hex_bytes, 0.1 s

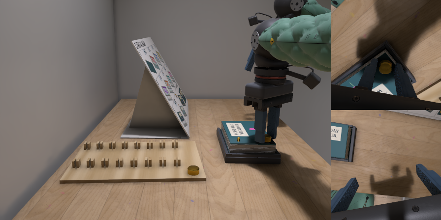R 285 129 899, -34 94 5, -28 -15 95, 110. L 224 231 627, 0 100 -1, -81 0 -59, 32. Base. Camera 1092, 0 26 96, 100 1 0

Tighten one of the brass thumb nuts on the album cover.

8008008008008008000087FA7F97FD80D80B714B4C800800800
